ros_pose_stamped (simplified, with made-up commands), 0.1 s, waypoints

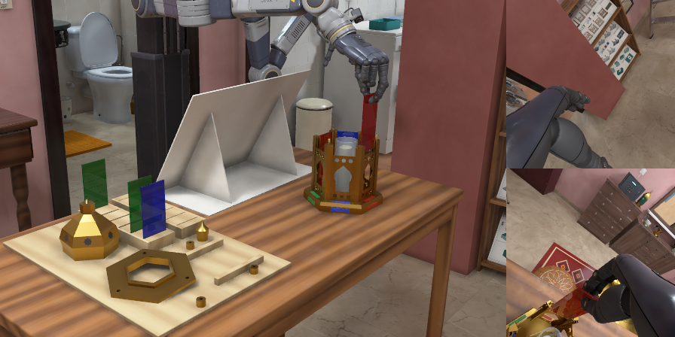R 781 -241 256, 11 0 -99, 99 -7 11, 0, tips 15 40 124, 24 52 126, 6 53 125, -10 43 56, -22 42 50. L 243 549 171, 0 0 -100, -50 -86 0, 96, tips 15 12 123, 21 -106 124, 4 -106 125, -13 -107 122, -28 -104 102. Base. Camera 1395 -1450 553, -58 75 -33, 79 61 1
right_pose: {position: {x: 0.7806, y: -0.2413, z: 0.2565}, orientation: {x: 0.732, y: 0.680, z: 0.038, w: 0.038}}
right_gripper: {position: 0.0000}
right_thumb: {thumb_x: 0.0151, thumb_y: 0.0397, thumb_z: 0.1239}
right_index: {index_x: 0.0237, index_y: 0.0524, index_z: 0.1255}
right_middle: {middle_x: 0.0062, middle_y: 0.0529, middle_z: 0.1253}
right_ring: {ring_x: -0.0103, ring_y: 0.0426, ring_z: 0.0560}
right_little: {little_x: -0.0221, little_y: 0.0420, little_z: 0.0505}
left_pose: {position: {x: 0.2429, y: 0.5494, z: 0.1708}, orientation: {x: 0.965, y: -0.261, z: -0.001, w: 0.001}}
left_gripper: {position: 0.0960}
left_thumb: {thumb_x: 0.0151, thumb_y: 0.0120, thumb_z: 0.1231}
left_index: {index_x: 0.0211, index_y: -0.1057, index_z: 0.1242}
left_middle: {middle_x: 0.0040, middle_y: -0.1062, middle_z: 0.1253}
left_ring: {ring_x: -0.0125, ring_y: -0.1069, ring_z: 0.1215}
left_little: {little_x: -0.0281, little_y: -0.1044, little_z: 0.1022}
base: {forward: 0.0000, left: 0.0000, turn_left: 0.000}

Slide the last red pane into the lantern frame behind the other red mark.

right_pose: {position: {x: 0.7817, y: -0.2415, z: 0.2138}, orientation: {x: 0.731, y: 0.680, z: 0.037, w: 0.039}}
right_thumb: {thumb_x: 0.0171, thumb_y: 0.0558, thumb_z: 0.1178}
right_index: {index_x: 0.0213, index_y: 0.0441, index_z: 0.1215}
right_middle: {middle_x: 0.0053, middle_y: 0.0451, middle_z: 0.1212}
right_ring: {ring_x: -0.0105, ring_y: 0.0424, ring_z: 0.0560}
right_little: {little_x: -0.0214, little_y: 0.0412, little_z: 0.0508}
left_pose: {position: {x: 0.2434, y: 0.5491, z: 0.1708}, orientation: {x: 0.964, y: -0.265, z: -0.003, w: -0.004}}
base: {forward: 0.0001, left: 0.0005, turn_left: 0.000}
